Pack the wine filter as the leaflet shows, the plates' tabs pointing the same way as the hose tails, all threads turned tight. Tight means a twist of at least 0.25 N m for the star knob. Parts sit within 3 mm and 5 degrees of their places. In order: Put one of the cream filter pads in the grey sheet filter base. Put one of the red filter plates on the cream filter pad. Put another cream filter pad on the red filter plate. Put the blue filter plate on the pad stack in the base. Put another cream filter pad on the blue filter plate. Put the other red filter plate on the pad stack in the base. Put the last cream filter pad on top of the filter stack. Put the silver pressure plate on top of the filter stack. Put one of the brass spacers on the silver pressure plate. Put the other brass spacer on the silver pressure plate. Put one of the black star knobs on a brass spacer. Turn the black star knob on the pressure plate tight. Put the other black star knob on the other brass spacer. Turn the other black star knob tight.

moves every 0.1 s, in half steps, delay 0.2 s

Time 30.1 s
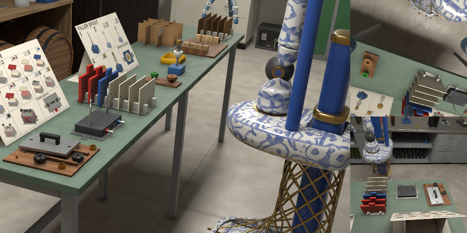C522 R558599780500600500453500412142t500418647i571541647m429541647e621554732

hold
R496500503t500506500i495497500m505497500
R489500506t500512500i490494500m510494500
R489500506t500511500i490494500m510494500
Rt500509499i491495499m509495499
Rt500506500i491495500m509495500
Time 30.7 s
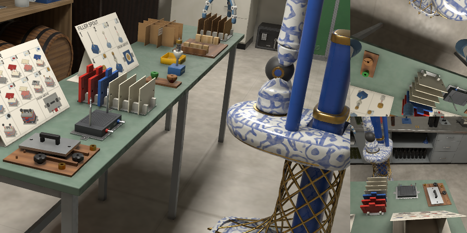C522 R556599781500600500453500412126t500429647i561535647m439535647e619554733

Rt500505500i490495500m510495500
Rt500506500i490494500m510494500
Rt500507500i490494500m510494500
Rt500508500i490494500m510494500
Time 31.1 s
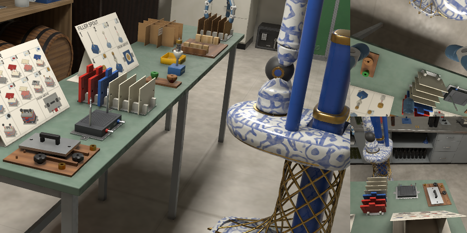C522 R556599781500600500453500412103t500437647i550529647m450529647e619554733

Rt500508500i490494500m510494500
Rt500508500i490494500m510494500 B502498504
Rt500508500i490494500m510494500 B506495514
Rt500508500i489494500m511494500 B512491526
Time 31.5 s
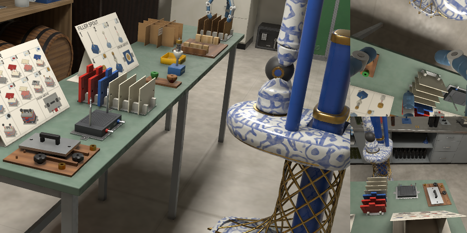C522 R556599781500600500453500412078t500447647i538522647m462522647e619554733

Rt500511500i489494500m511494500 B518487537
R498500502t500512500i489494500m511494500 B523483547
Rt500512500i489494500m511494500 B527481557
Rt500512500i495497500m505497500 B531479565
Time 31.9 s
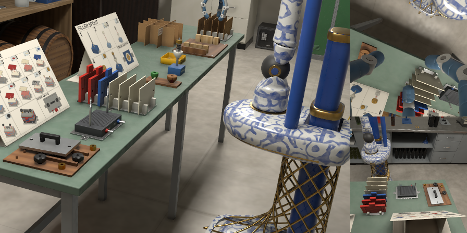C522 R546599781500600500463500407051t500459647i526515647m474515647e614554741

Rt500513500i495497500m505497500 B534476570
Rt500513500 B536475573
Rt500505498i491495497m509495497 B536475574
Rt500501500i499499500m501499500 B536475575
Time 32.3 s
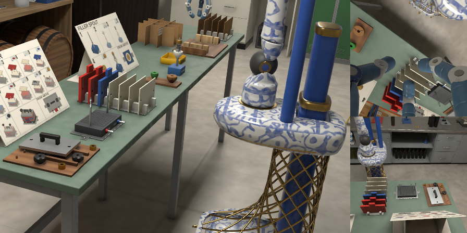C522 R526599779500600500484500401029t500475647i519511647m481511647e602554753

Rt500503499i497498498m503498498 B535476572
Rt500513496i488493493m512493493 B532477566
Rt500502501i502501501m498501501 B528479559
Rt500498502 B525482551
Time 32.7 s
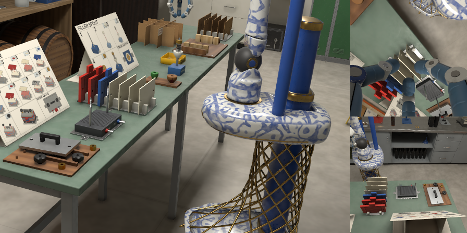C522 R507599771500600500506500400015t500482645i512507644m488507644e586554763

Rt500495502 B520486541
B514490530
B508494518
hold
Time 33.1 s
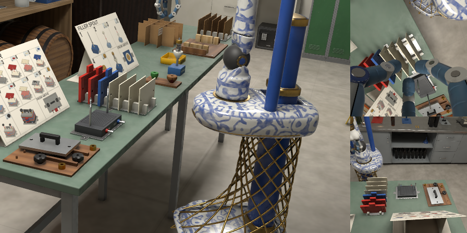C522 R497599765500600500519500402023t500480646i517510647m483510647e577554767

hold
hold
hold
hold
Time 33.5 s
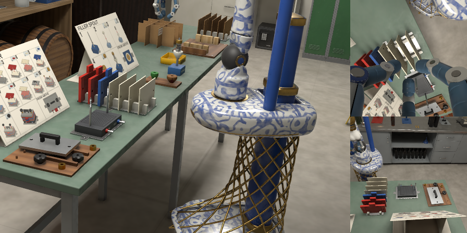C522 R497599764500600500520500402023t500480646i517510647m483510647e576554768

hold
R500502500500506500500
R497504501501512503500
R495508501501518503500e501500510
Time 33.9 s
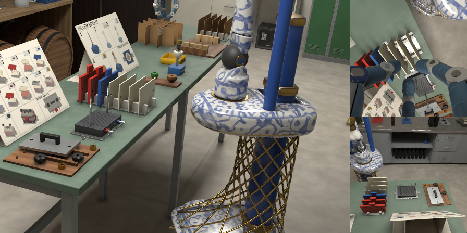C522 R497600765500600500518500402023t500480646i517510647m483510647e576554768

R492512502501526503500e501500514
R490516501500534504500e501502514
R488520500499540506500e500502519
R486524501499544506500e498502522
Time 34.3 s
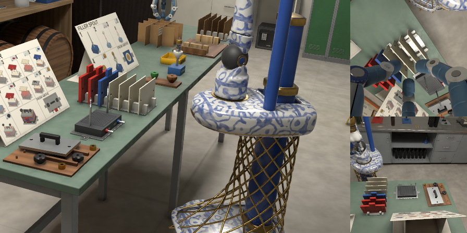C522 R495602765497600500498500400023t500480646i517510647m483510647e576554770

R484528500497548505500e496502526
R483532497495554504500e492504528
R480538495495558504500e489504529
R478544494495560504500e486506531
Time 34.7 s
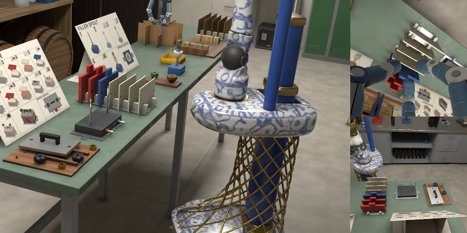C522 R491609764494600499461497408023t500480646i517510647m483510647e575554775

R478550489493560503500e480506532
R479556485492560502500e476506532
R479560480493562500500e470508531
R481562474494562499500e464510528
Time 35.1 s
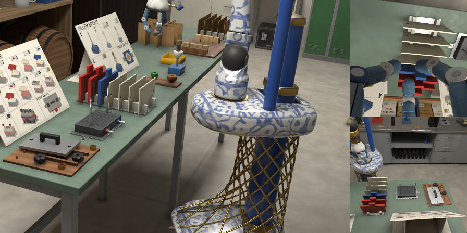C522 R486620762493600498424493435024t500480646i517510647m483510647e570556781

R484566472494560499500e460510523
R487568471495556497500e461508518
R491566469496552495500e457508513
R496564467498550496500e460510508
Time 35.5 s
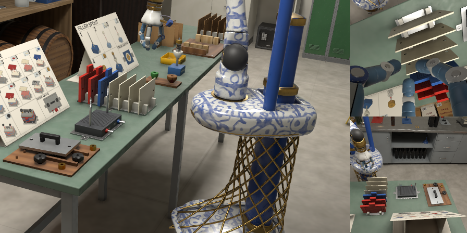C522 R483635756495600497403494476024t500480646i517510647m483510647e561557785

R500560469499546497500e463508503
R502556473499540497500e466508498
R504550474499536497500e469506493
R505542477501530498500e475506492
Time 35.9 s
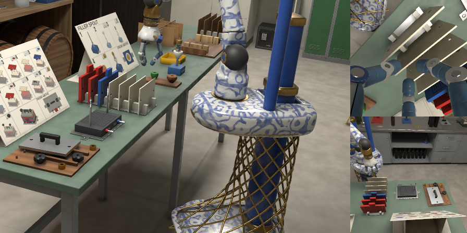C522 R482649749498600498401498512024t500480646i517510647m483510647e552559786

R506534483501524498500
R506526487501518498500
R504516490500512500500
R502508497500506500500
